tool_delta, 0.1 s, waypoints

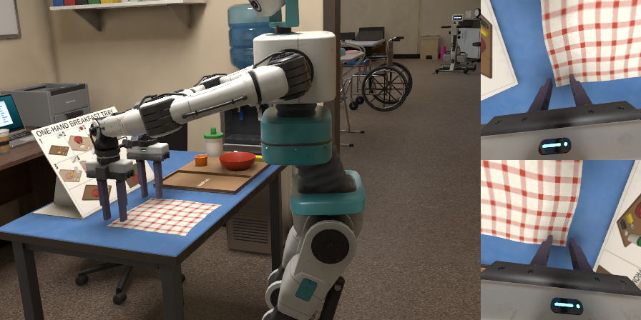R -309 547 1639, 1 100 0, -93 1 36, 42. L -384 545 1447, 0 100 0, 93 0 -35, 44. Base. Camera 1331, -1 26 96, 100 4 0

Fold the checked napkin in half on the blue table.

R499500515500500500491 L500502515500500501489 B500500500
